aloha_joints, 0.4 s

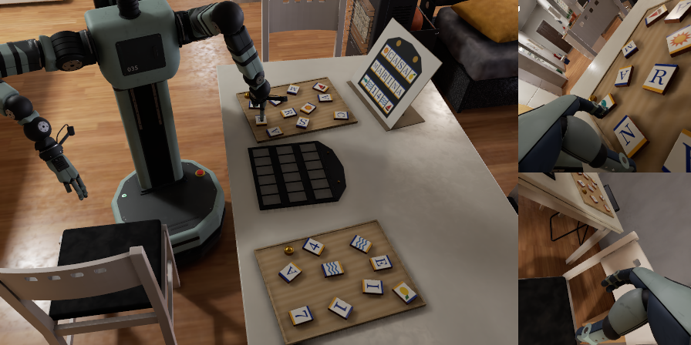R joints 151 78 21 128 43 12 -69, 427 -303 131, 0 0 -100, 94 34 0, 66, tips 13 0 105, 20 79 105, 5 79 105, -8 34 56. L joints 125 1 -24 129 3 -29 142, 231 373 64, -1 1 -100, 96 -28 -1, 73, tips 13 4 104, 20 -80 107, 5 -83 105, -9 -34 56. Torso joints 685. Base. Camera 1476 -164 1170, -63 27 -73, 39 92 0
[2.186, 0.016, -0.426, 2.256, 0.053, -0.510, 2.481, 0.91, 0.013, 0.004, 0.104, 0.020, -0.080, 0.107, 0.005, -0.083, 0.105, -0.009, -0.034, 0.056, 2.631, 1.357, 0.370, 2.240, 0.744, 0.207, -1.196, 0.82, 0.013, 0.000, 0.105, 0.020, 0.079, 0.105, 0.005, 0.079, 0.105, -0.008, 0.034, 0.056, 0.685, 0.000, 0.000, 0.000]

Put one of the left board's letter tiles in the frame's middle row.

[2.159, 0.026, -0.420, 2.245, 0.053, -0.492, 2.486, 0.91, 0.013, 0.004, 0.104, 0.020, -0.082, 0.105, 0.005, -0.083, 0.105, -0.009, -0.034, 0.056, 2.631, 1.357, 0.370, 2.240, 0.744, 0.207, -1.196, 0.83, 0.013, 0.000, 0.105, 0.020, 0.080, 0.105, 0.005, 0.079, 0.105, -0.008, 0.034, 0.056, 0.685, 0.000, 0.000, 0.000]
